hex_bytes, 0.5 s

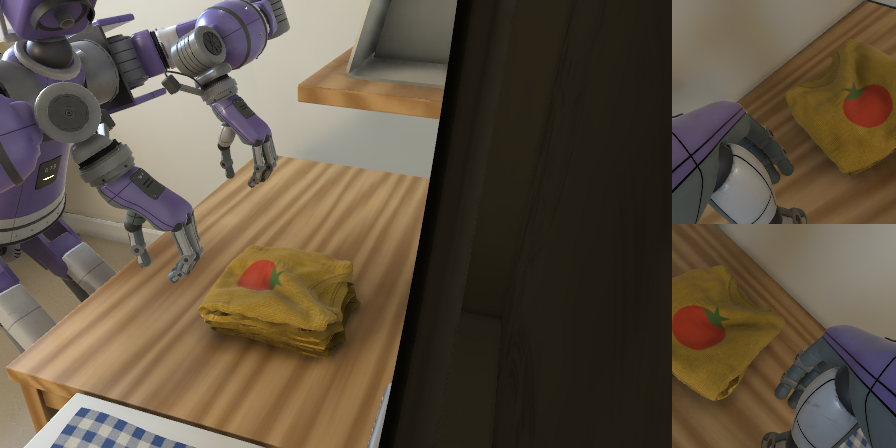R -221 414 625, -12 99 2, 99 12 -8, 32, tips 15 23 124, 21 71 125, 4 70 125, -12 71 121. L -156 414 910, -11 99 4, -93 -12 35, 32, tips 15 -23 124, 21 -70 125, 4 -71 125, -12 -71 122. Base. Camera 592, 2 49 87, 100 -3 0

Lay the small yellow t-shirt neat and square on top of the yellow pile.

7C58E28528FD875A8CAB18008008008008008008008008008008008007C171F85070188F53EAA1800800800800800800800800800800800800800800800
